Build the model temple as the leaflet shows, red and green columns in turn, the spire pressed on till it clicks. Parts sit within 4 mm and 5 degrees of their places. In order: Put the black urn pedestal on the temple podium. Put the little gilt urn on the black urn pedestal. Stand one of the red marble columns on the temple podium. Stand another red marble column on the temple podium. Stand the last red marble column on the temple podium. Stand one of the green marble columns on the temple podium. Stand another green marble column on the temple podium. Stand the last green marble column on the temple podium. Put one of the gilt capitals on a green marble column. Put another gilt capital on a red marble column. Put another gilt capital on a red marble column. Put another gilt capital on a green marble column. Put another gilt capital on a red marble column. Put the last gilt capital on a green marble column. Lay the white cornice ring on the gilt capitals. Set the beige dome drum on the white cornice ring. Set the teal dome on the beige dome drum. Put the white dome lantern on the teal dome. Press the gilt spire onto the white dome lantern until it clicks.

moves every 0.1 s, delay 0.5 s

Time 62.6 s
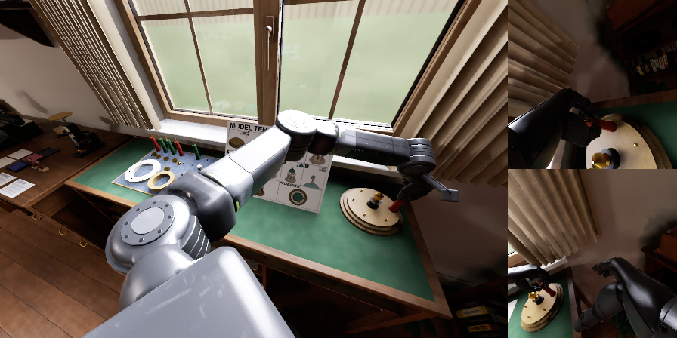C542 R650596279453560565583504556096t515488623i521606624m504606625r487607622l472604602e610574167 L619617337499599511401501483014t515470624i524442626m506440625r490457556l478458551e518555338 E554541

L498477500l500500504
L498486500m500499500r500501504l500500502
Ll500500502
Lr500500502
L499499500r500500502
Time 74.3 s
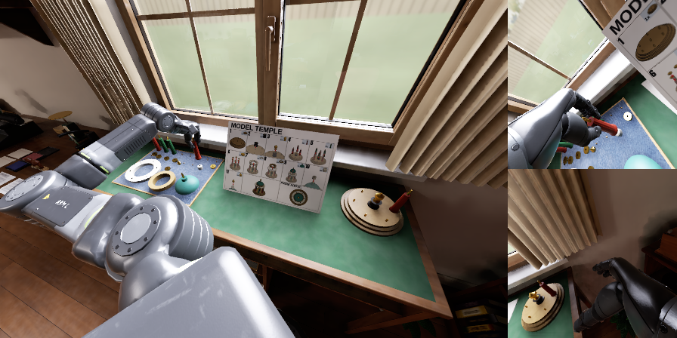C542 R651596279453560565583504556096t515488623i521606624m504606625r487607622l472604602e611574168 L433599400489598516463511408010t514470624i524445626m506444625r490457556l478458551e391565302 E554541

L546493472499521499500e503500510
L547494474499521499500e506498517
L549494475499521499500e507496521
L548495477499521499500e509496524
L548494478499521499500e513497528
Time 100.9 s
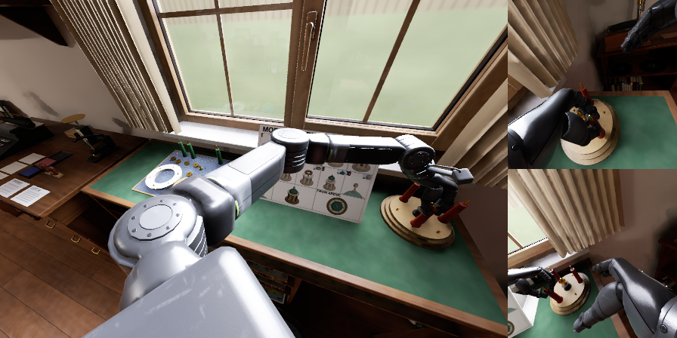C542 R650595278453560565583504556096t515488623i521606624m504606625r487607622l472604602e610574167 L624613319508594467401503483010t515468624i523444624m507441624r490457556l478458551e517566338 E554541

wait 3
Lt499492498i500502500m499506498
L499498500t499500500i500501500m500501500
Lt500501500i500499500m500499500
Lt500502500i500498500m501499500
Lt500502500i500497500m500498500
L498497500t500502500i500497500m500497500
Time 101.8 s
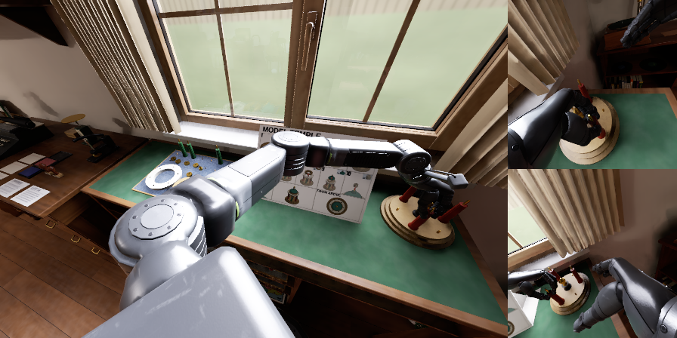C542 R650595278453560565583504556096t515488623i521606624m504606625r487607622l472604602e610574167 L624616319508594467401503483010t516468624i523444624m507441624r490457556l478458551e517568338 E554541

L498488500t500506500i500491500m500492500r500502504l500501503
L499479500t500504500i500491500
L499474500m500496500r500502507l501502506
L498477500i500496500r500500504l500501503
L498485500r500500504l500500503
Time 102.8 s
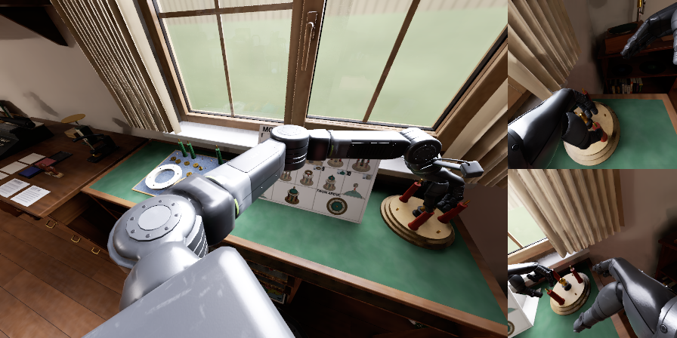C542 R650595278453560565583504556096t515488623i521606624m504606625r487607622l472604602e610574167 L624607319508594467401503483029t515475624i524432625m507431625r490459562l478460556e517564339 E554541

L497479501r500501501
L489466504l500501501e493480508
L477458508e482477515
L463462514501498501500
L452474518503497502500
L445487521504496502500
L443495521503496502500
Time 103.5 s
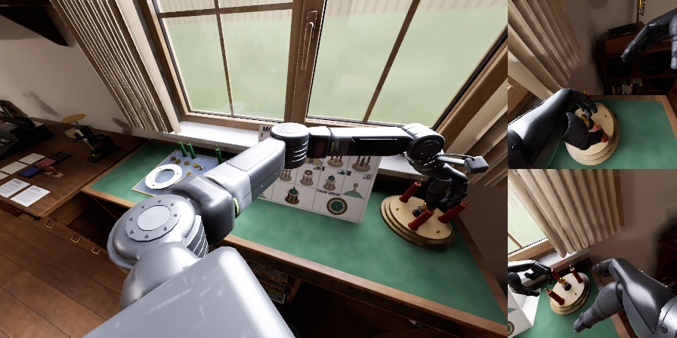C542 R650595278453560565583504556096t515488623i521606624m504606625r487607622l472604602e610574167 L623603319508594467401503483036t515479624i524428625m507428625r490460566l479460559e517562339 E554541

L442499521503496502500e448496518
L442500520504496502500e447495514
L442500519504496502500
L441501519504496503500
L442502519503496503500
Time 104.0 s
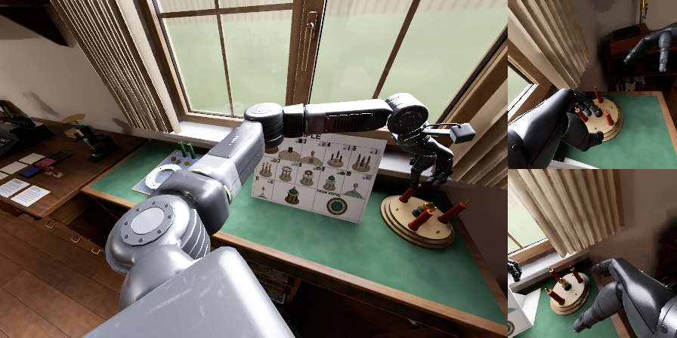C542 R650595278453560565583504556096t515488623i521606624m504606625r487607622l472604602e610574167 L605588327509595471402502479039t515480624i524426625m507427625r490460566l479461560e500553350 E554541

L442502519504496503500
L441502519504496503500
L441502518504496502500
L442502517503496502500
L442502517504496502500
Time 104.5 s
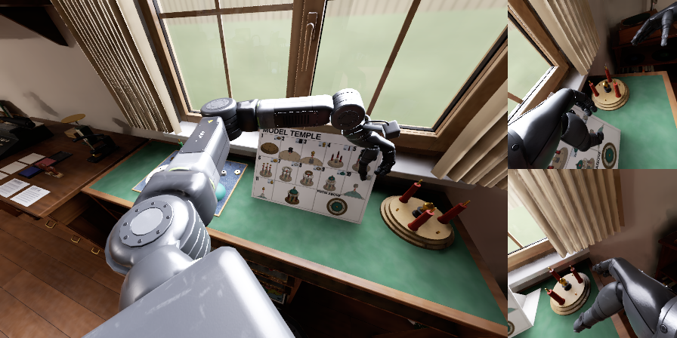C542 R650596279453560565583504556096t515488623i521606624m504606625r487607622l472604602e610574167 L577589337508597478404501472039t515480624i524426625m507427625r490460566l479461560e472552357 E554541

L442502518504496503500
L442502518504496503500
L443502517504496503500
L443502517504496502500e453502469
L443502518503496502500e455503465
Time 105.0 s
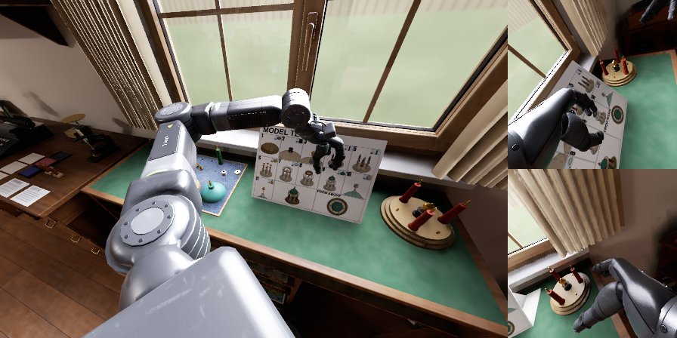C542 R650596279453560565583504556096t515488623i521606624m504606625r487607622l472604602e610574167 L548590347506599485406501465039t515480624i524426625m507427625r490460566l479461560e444553353 E554541

L444502520503496502500e461506465
L445502522504496502500
L445504524504495502500
L446505526503493502500
L447505528502491502500
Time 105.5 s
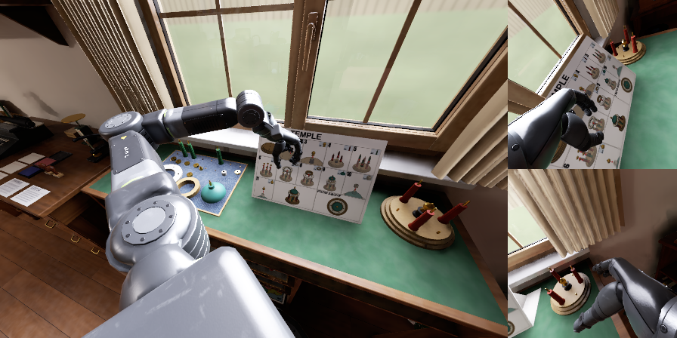C542 R650595279453560565583504556096t515488623i521606624m504606625r487607622l472604602e611574167 L518591357503600493409500458039t515480624i524426625m507427625r490460566l479461560e417552340 E554541

L449506530501488502500e484503476
L450507532501485501500e489503481
L451507534501484500500e492502485
L452508535500484500500e495501490
L453507537500484501500e498502496
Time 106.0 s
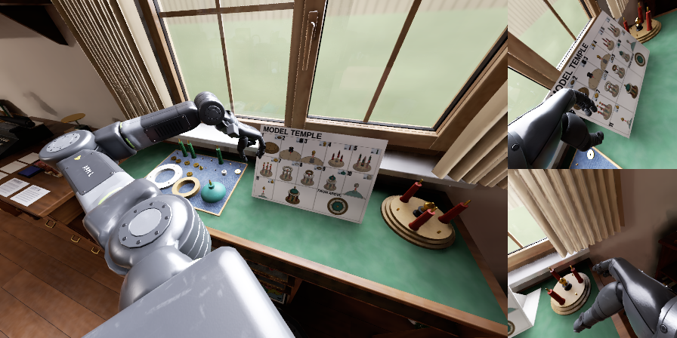C542 R650595279453560565583504556096t515488623i521606624m504606625r487607622l472604602e611574167 L490593369501600499413500450039t515480624i524426625m507427625r490460566l479461560e400554322 E554541

L454508538500484501500
L456508538501484501500
L456508538501484500500
L456508538501484500500
L456508538501485501500
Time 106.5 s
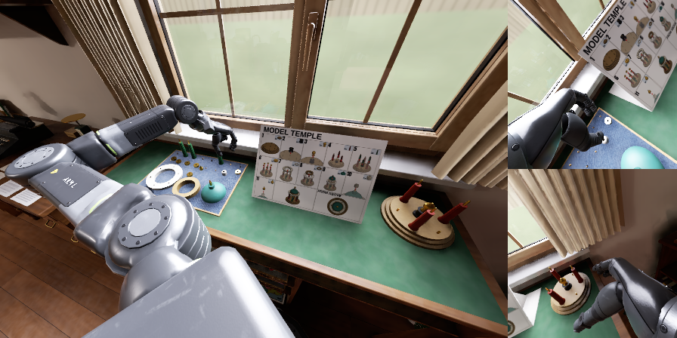C542 R650595279453560565583504556096t515488623i521606624m504606625r487607622l472604602e611574168 L465597386501600500428500430039t515480624i524426625m507427625r490460566l479461560e395555312 E554541

L457508538500485501500e510504516
L456508539500484501500
L459509536501485500500
L462508533501487501500
L469509527501491501500
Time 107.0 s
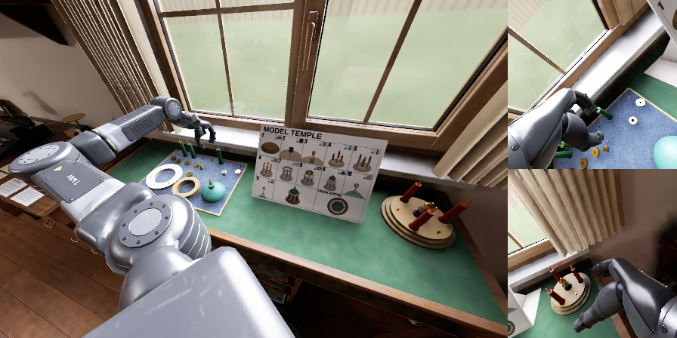C542 R650595279453560565583504556096t515488623i521606624m504606625r487607622l472604602e611574167 L441602405501600500451500413039t515480624i524426625m507427625r490460566l479461560e396555315 E554541

L475510523
L482513517
L488516512
L493513507
L498506502
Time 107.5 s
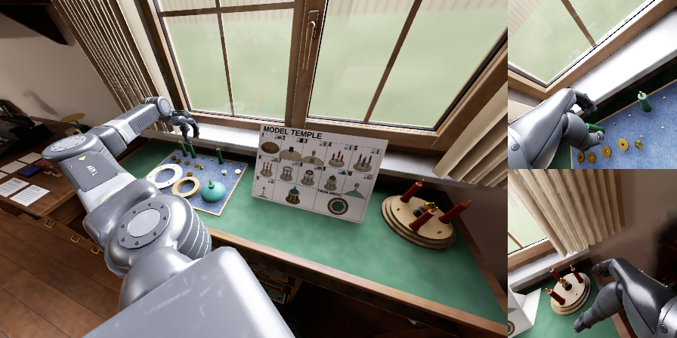C542 R650595278453560565583504556096t515488623i521606624m504606625r487607622l472604602e611574167 L419607424501600499474499403039t515480624i524426625m507427625r490460566l479461560e402555324 E554541

hold
hold
hold
hold
hold
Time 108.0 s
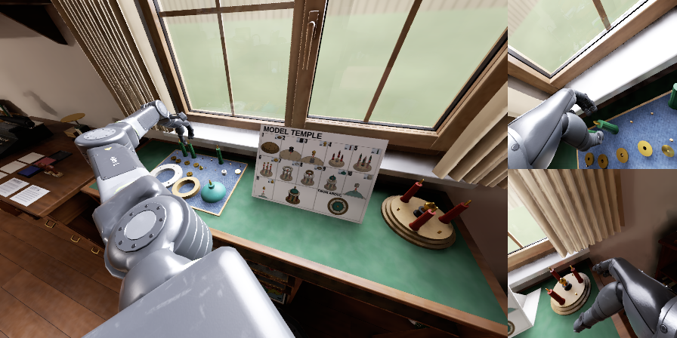C542 R650595278453560565583504556096t515488623i521606624m504606625r487607622l472604602e611574167 L410614432500600500478500402039t515480624i524426625m507427625r490460566l479461560e410557332 E554541

hold
L502498498
hold
hold
L501499499
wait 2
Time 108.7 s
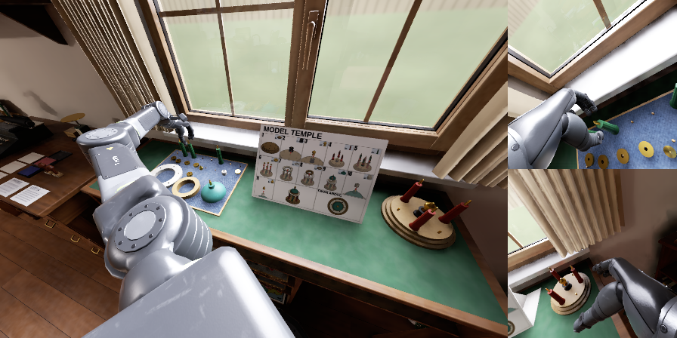C542 R650595278453560565583504556096t515488623i521606624m504606625r487607622l472604602e611574167 L410615432500600500478500402039t515480624i524426625m507427625r490460566l479461560e410557333 E554541

L501498499
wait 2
L500507499t500497500m500501500
L500516498t500494500i500504500m500505500
L500518499t500494500
L500514499t500495500m500505500
L500507499t500496500i500504500m500505500
L501502499t500496500m500505500
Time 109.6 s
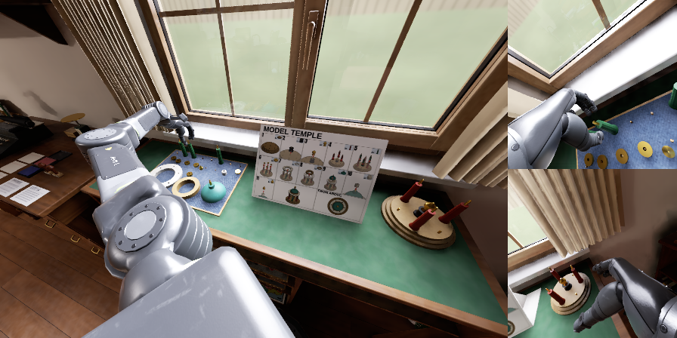C542 R650595278453560565583504556096t515488623i521606624m504606625r487607622l472604602e611574167 L410615432500600500478500403039t515480624i524426625m507427625r490460566l479461560e409557332 E554541

L501499499t500496500i500504500m500505500
Lt500496500i500504500m500505500
Lt500496500m500505500
Lt500496500i500504500m500505500
Lt499500500i500504501m499500500
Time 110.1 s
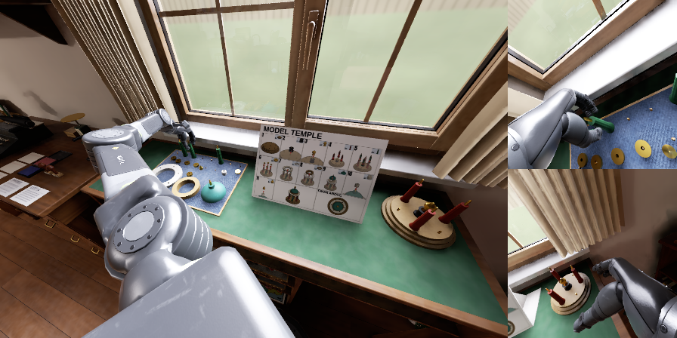C542 R650595278453560565583504556096t515488623i521606624m504606625r487607622l472604602e611574167 L410622432500600500478500402025t515472624i524431625m507434625r490460566l479461560e411558333 E554541

hold
Li500505500
L501498499i500507500
L501495499i500507500
L500492499t501495499i499502499m500501499
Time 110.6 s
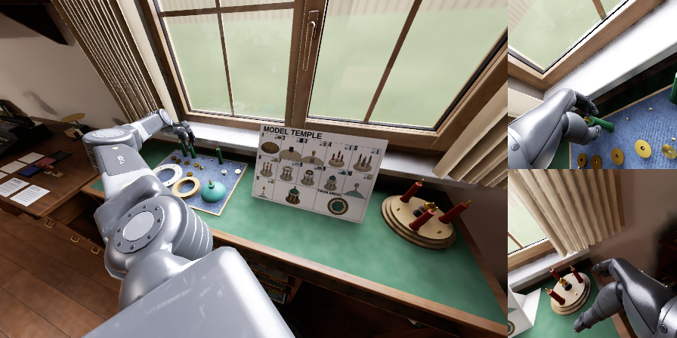C542 R650595278453560565583504556096t515488623i521606624m504606625r487607622l472604602e611574167 L410622432500600500478500402015t515469625i524437625m507440626r490460566l479461560e411558333 E554541

L500489499t501490497i499502498m500504498r500500498l500499498
L500486499t501488497r500500497l501500497
L501485498t501491497i499502498m500505498l501499497
L501486498t500491498i499503499m500507498r500500497l501499497
L503485497t500490497i499504499m500508497r500500497
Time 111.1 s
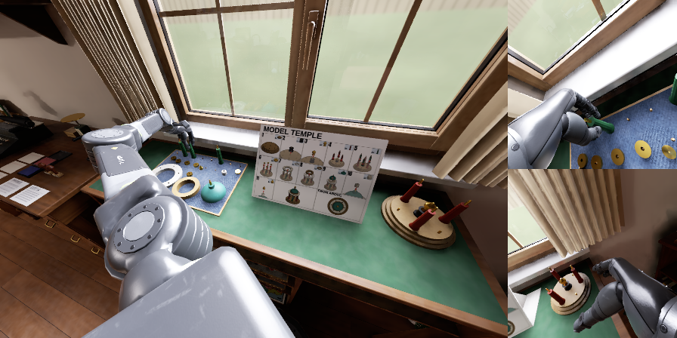C542 R650595278453560565583504556096t515488623i521606624m504606625r487607622l472604602e611574167 L410621432500600500478500403013t515470625i524444626m506439625r490460566l479461560e410557333 E554541

L504484496t500488496m500509496r500500497l500500498
L504488497t500486495i499505498m500509496r500500497l500500498
Lt500485495m500510496l500500498
Li499505498r500499497l500499498
Ll500499498
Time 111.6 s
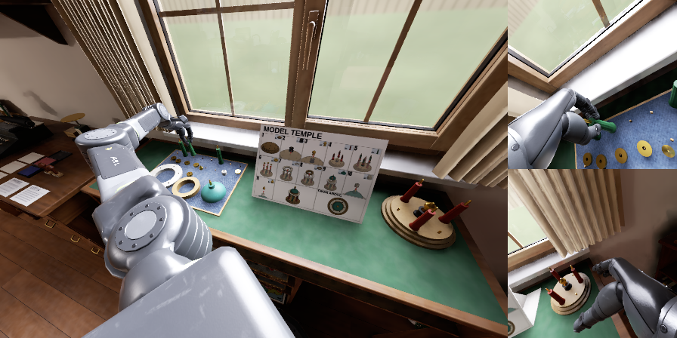C542 R650595278453560565583504556096t515488623i521606624m504606625r487607622l472604602e611574167 L410616432500600500478500402009t516466624i523445624m506438625r490460562l479460556e409557332 E554541

hold
L505495495r499499499l500499499
L513489488
L524484478500503500500
L535482469500508500500m499511495r500499499l500500499e480499474
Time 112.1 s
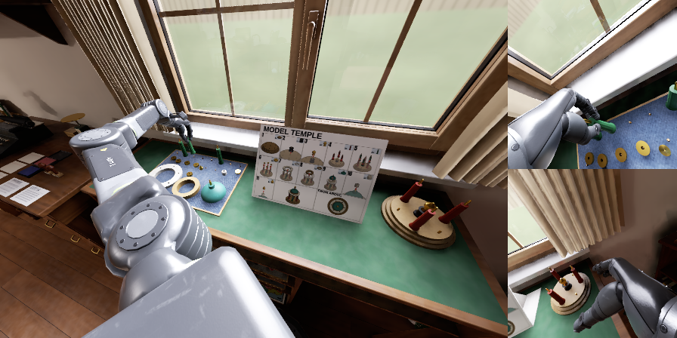C542 R650595278453560565583504556096t515488623i521606624m504606625r487607622l472604602e611574167 L411612431500600500478500402008t515465624i523446624m507438625r490459558l479459553e408556331 E554541

L542484463500514500500
L545486461500517500500
L546489460500519500500
L547489460500519499500
L548488460500519499500e493504487
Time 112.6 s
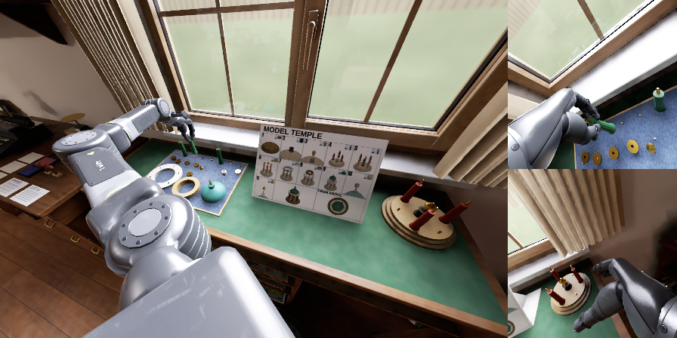C542 R650595278453560565583504556096t515488623i521606624m504606625r487607622l472604602e611574167 L418608425500600500475500403008t515465624i523446624m507438625r490458557l478458551e404555326 E554541

L547489460500519499500
L547489460500520500500
L547488460499520500500i500503499r500499500
L547489461499519500500
L548490461500519499500e502502504
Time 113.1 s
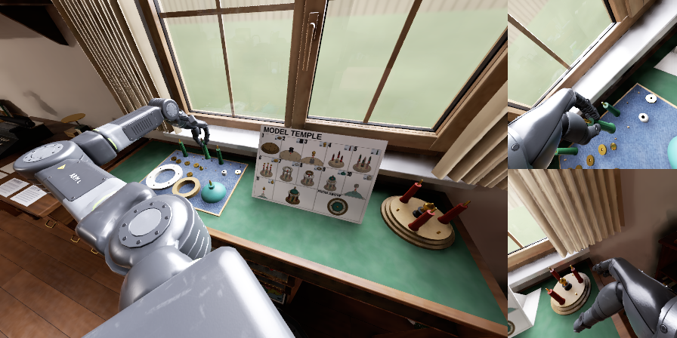C542 R650595279453560565583504556096t515488623i521606624m504606625r487607622l472604602e611574167 L440603406500600502448501415008t515465624i523446624m506439625r490458556l478458551e396555315 E554541

L549490462500519499500e505503509
L549490464500519500500e508502514
L550492465500519500500
L552493467500519500500
L553494468500519500500
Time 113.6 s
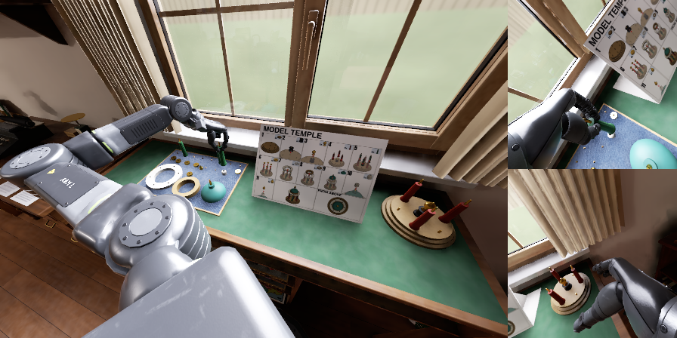C542 R650594279453560565583504556096t515488623i521606624m504606625r487607622l472604602e611574167 L463597386500600502423501437008t515465624i524447624m506439625r490457556l478458551e394554312 E554541

L554495469500519500500
L554496471500518500500
L555497472500516500500
L555498474500510500500
L556498475
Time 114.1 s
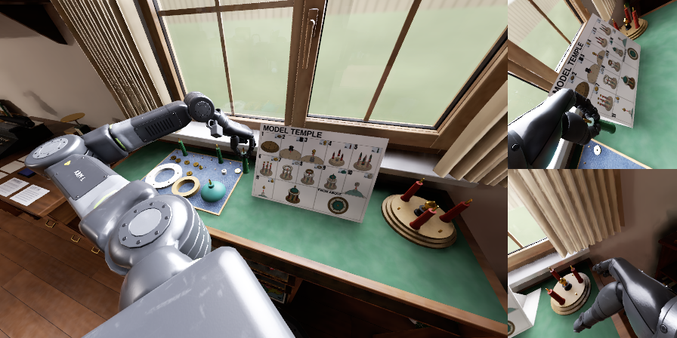C542 R650594278453560565583504556096t515488623i521606624m504606625r487607622l472604602e611573167 L488593368500600503406501466008t515465624i524447624m506439625r490457556l478458551e398554319 E554541

L556499475500499499500e546497533
L556499475501497499500e550495532
L555499476501496499500e555493528
L555499476t499486495i499502499m500512494e558497524
L556499476501497499500e562497520
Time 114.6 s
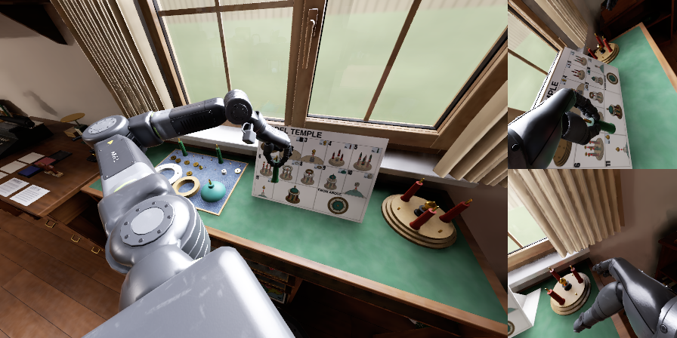C542 R650594278453560565583504556096t515488623i521606624m504606625r487607622l472604602e611573167 L516592354500600503400500490008t515465624i524447624m506439625r490457556l478458551e414552337 E554541

L556499476501497499500e564498515
L555499476501497499500e566496509
L555500476500497500500e566496504
L554500476501497499500
L554502476501497499500
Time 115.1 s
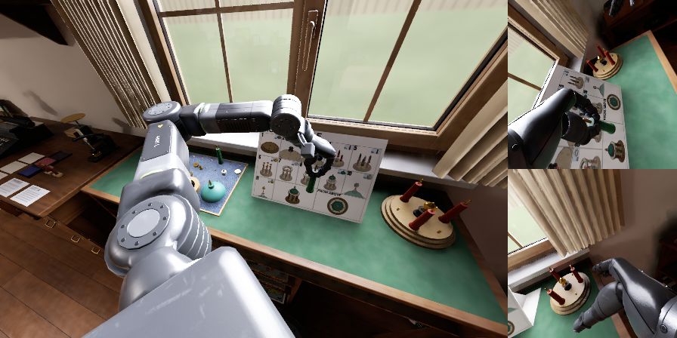C542 R650595279453560565583504556096t515488623i521606624m504606625r487607622l472604602e610574167 L545593342501600503401501486008t515465624i523447624m507439625r490457556l478458551e440551352 E554541

L554503475501497499500
L555504475500497499500
L554505475500497499500e559501480
L553506476501497499500i500501500e556499476
L553507476501497499500e553501472
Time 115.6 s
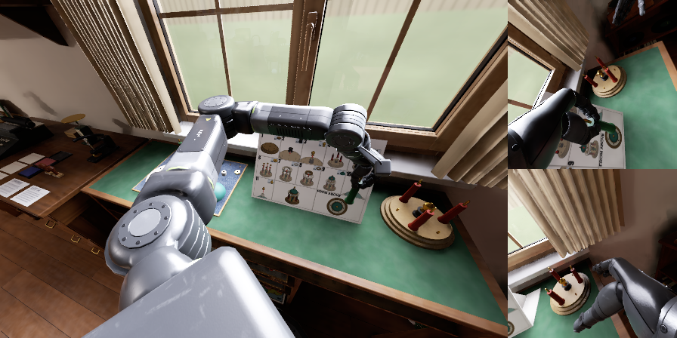C542 R650596279453560565583504556096t515488623i521606624m504606625r487607622l472604602e610574167 L573594330501600504402501481008t515465624i523447624m507439625r490457556l478458551e473550356 E554541

L553508476501497499500e552504467
L553509477501497499500e550506463
L553510478501497499500e547507459
L548511483e541508459
L540511490500498499500
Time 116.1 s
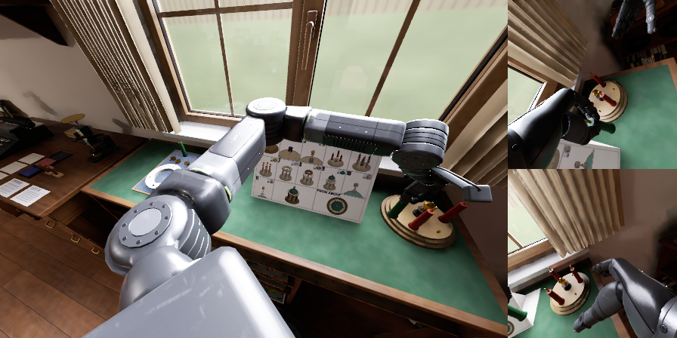C542 R650595278453560565583504556096t515488623i521606624m504606625r487607622l472604602e610574167 L601597318500600505403501476008t515465624i523447624m507439625r490457556l478458551e504550348 E554541

L533512500
L527512508501499498500
L520513514
L513512518
L507508516
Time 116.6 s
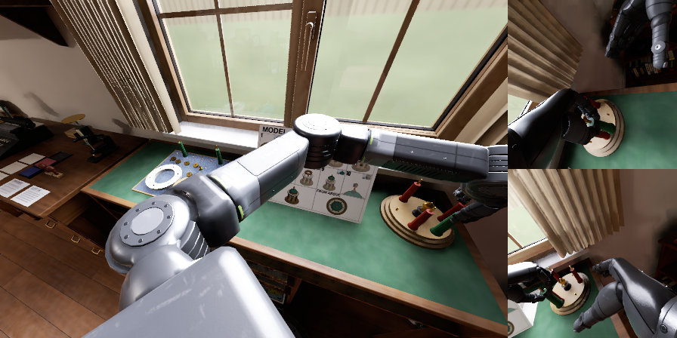C542 R650595279453560565583504556096t515488623i521606624m504606625r487607622l472604602e609574167 L627603307500600506404502471008t515465624i523447624m507439625r490457556l478458551e528553329 E554541

L502503510t500485495m498513494
L499499503
hold
hold
hold
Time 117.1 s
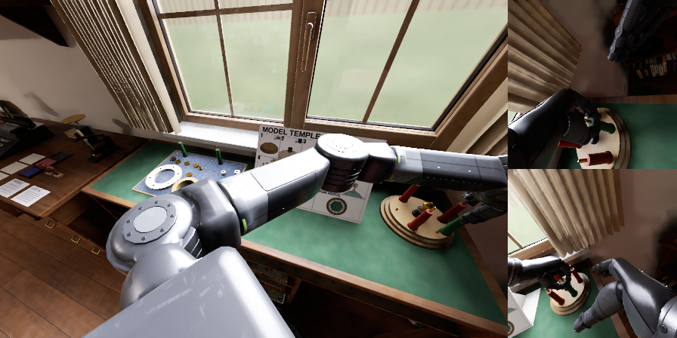C542 R650596279453560565583504556096t515488623i521606624m504606625r487607622l472604602e609574167 L639609311501600506405503470008t515465624i523447624m507439625r490457556l478458551e537558316 E554541

hold
L497499501
L496498502
hold
hold
hold
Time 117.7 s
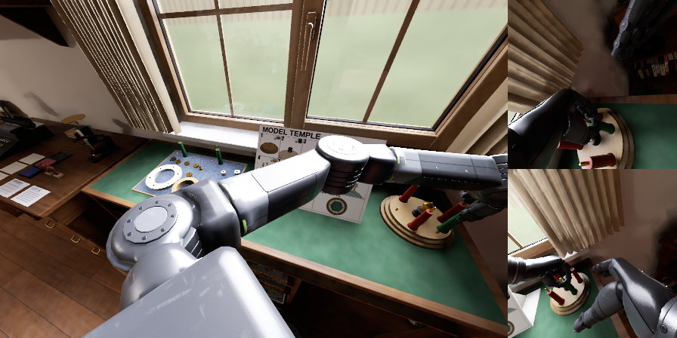C542 R650595279453560565583504556096t515488623i521606624m504606625r487607622l472604602e610574167 L640610313501600506405503470007t515465624i523447624m505439625r490457556l478458551e537559315 E554541

hold
hold
hold
L498500499t499487496
L498502498499500500500
L498506498
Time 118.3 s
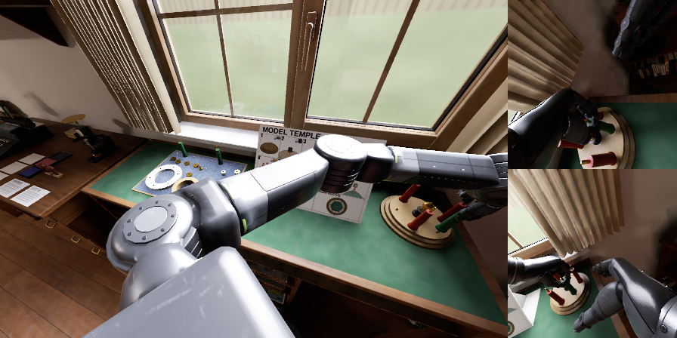C542 R650595279453560565583504556096t515488623i521606624m504606625r487607622l472604602e610574167 L639610313501600506405503470007t515465624i523447624m505439625r490457556l478458551e537559316 E554541

L498508499
L498509500
L498509500
L498505500
hold
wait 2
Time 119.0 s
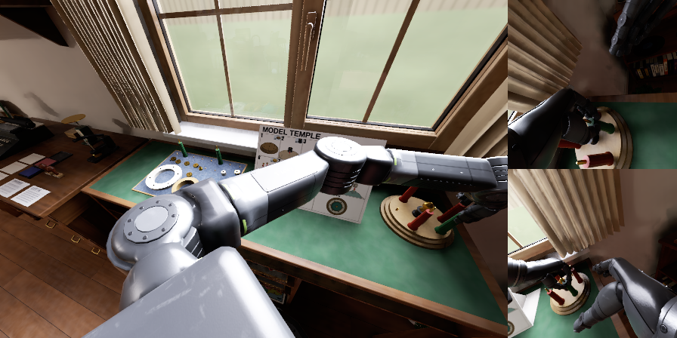C542 R650595279453560565583504556096t515488623i521606624m504606625r487607622l472604602e610574167 L639612312501600505405503470007t515465624i523447624m505439625r490457556l478458551e537560316 E554541

hold
hold
Lt499493498i500501500m501507497
Lt500501500i500501500m500501500
Li500499500m500499500
Lt500501500i500498500m499498500
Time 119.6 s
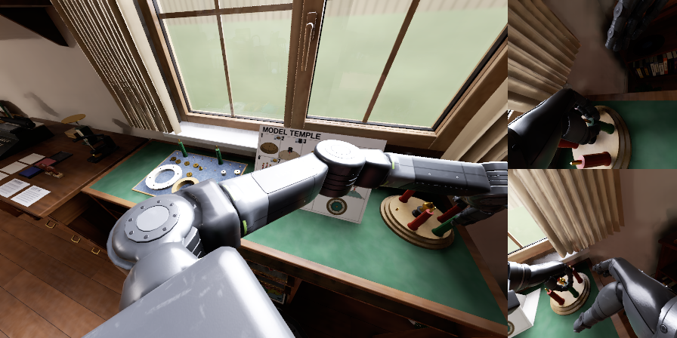C542 R650595279453560565583504556096t515488623i521606624m504606625r487607622l472604602e610574167 L639615312501600505405503470007t515465624i523447624m505439625r490457556l478458551e537562316 E554541

Lt500501500i500496500m500498500
L498496500t500503500i500496500m500498500
L498486500t500508500i500488501m500492500r500502503l500501503
L496473501i500489501m501493500r500503504
L489460504i500491501r500502507l501502506e493478514
L479456509m501500500l501501503e486474524
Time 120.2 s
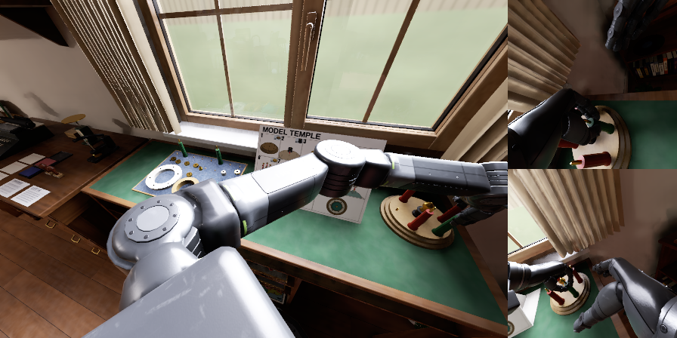C542 R650595279453560565583504556096t515488623i521606624m504606625r487607622l472604602e610574167 L639615312501600505405503470011t515467624i524445624m505437625r490457556l478458551e537562316 E554541

L465461515499499500500m501502500r500500504
L454473519497499499500i500499500r500500502l500500502
L446485523496498499500r500500502
L444494523495498499500r500500502
L443499523495497499500l500500502e448502538
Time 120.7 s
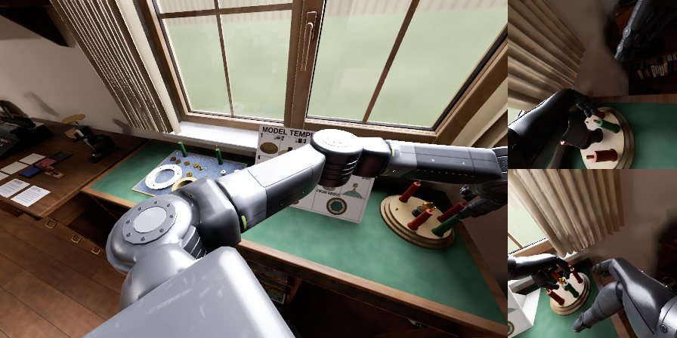C542 R650595279453560565583504556096t515488623i521606624m504606625r487607622l472604602e609574167 L637604313502600506405503470029t515475624i524433625m506429625r490460562l478460555e535557319 E554541

L443499522495497499500e446501533
L442499522495497499500e446502528
L442499522494498499500e443504524
L443500522494498500500
L443499522495497499500
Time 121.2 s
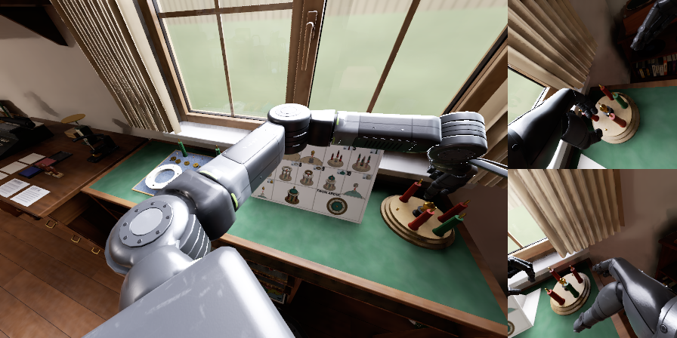C542 R650595279453560565583504556096t515488623i521606624m504606625r487607622l472604602e610574167 L613594323504600501406504467029t515475624i524431625m506431625r490460566l478460558e516551340 E554541

L443500520495497499500
L447500518495498499500
L458499515496498500500
L471500510
L485500505499500500500
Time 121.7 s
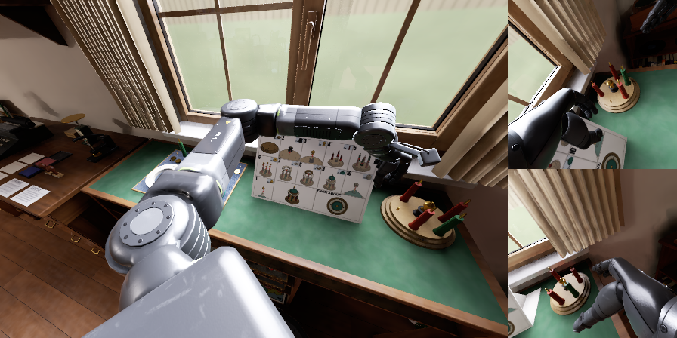C542 R650595278453560565583504556096t515488623i521606624m504606625r487607622l472604602e610574167 L585593334506600493407503462029t515475624i524431625m506431625r490460566l478460559e488552354 E554541

L494499501499500500500
hold
hold
hold
hold
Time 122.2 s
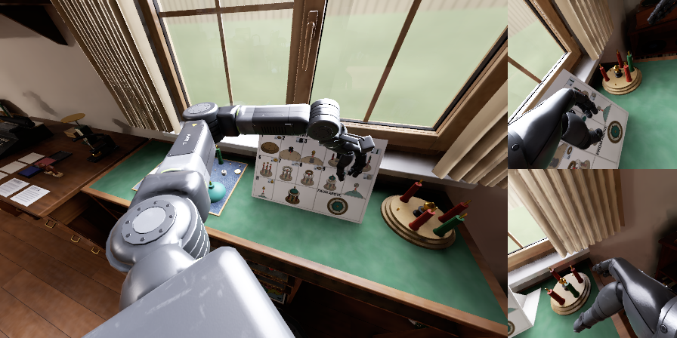C542 R650595278453560565583504556096t515488623i521606624m504606625r487607622l472604602e610574167 L565594341509599487409503459029t515475624i524431625m506431625r490460566l478460559e463554356 E554541

hold
L500499499
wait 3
L487499504499499500500t500502500i500498500m500498500
L473499508498499499500
L457499514497498498500
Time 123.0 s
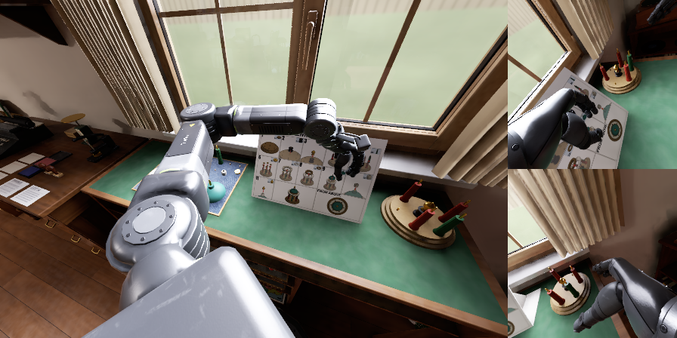C542 R650595278453560565583504556096t515488623i521606624m504606625r487607622l472604602e610574167 L564594341508599486409502459029t515475624i524431625m506431625r490460566l478460559e461554356 E554541

L447499517496498498500
L442499519495497499500
L442498519495497499500
L443499518495497499500
L442498519495497499500
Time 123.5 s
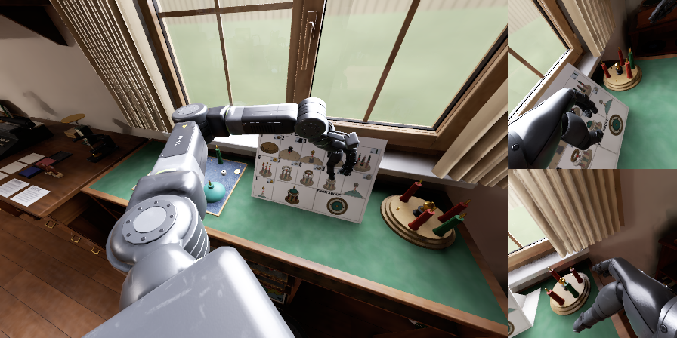C542 R650595278453560565583504556096t515488623i521606624m504606625r487607622l472604602e610574167 L557593343509598485409502458032t515477624i524430625m506429625r490460566l478460559e455554356 E554541

L442498518496498499500
L444498519496496499500e458496466
L450499517497491499500e463500466
L456500515498485499500
L461501514499481500500
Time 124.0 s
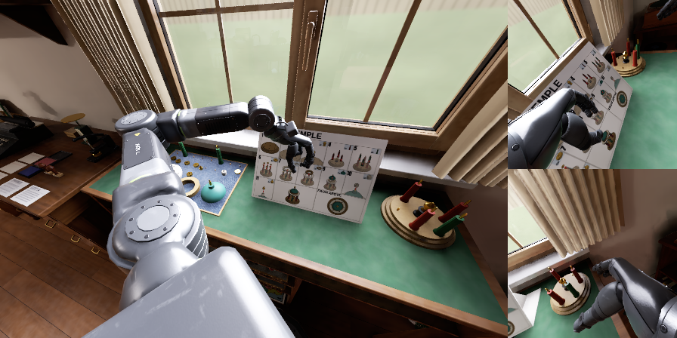C542 R650595279453560565583504556096t515488623i521606624m504606625r487607622l472604602e610574167 L529593353513597478412501453033t515477624i524429625m506429625r490460566l478460559e426553345 E554541

L464500513500480501500
L464500514500479501500
L465501514500479500500e484498474
L465501515500479500500
L465502516500480500500
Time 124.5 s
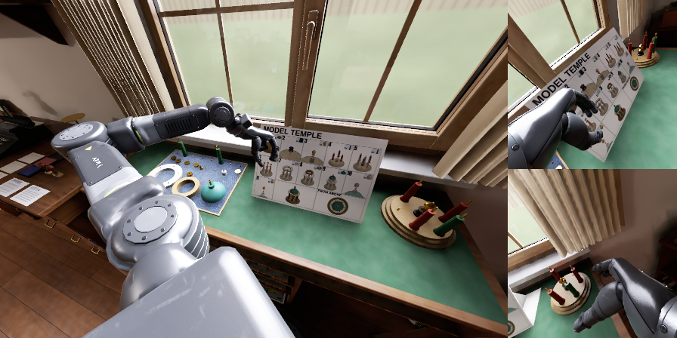C542 R650595279453560565583504556096t515488623i521606624m504606625r487607622l472604602e611574167 L504593362519595475421500439033t515477624i524429625m506429625r490460566l478460559e405551328 E554541

L465502517500480501500
L466502517500479501500
L467502518500479500500e493498484
L468503518500479500500e495501488
L468504519500479500500
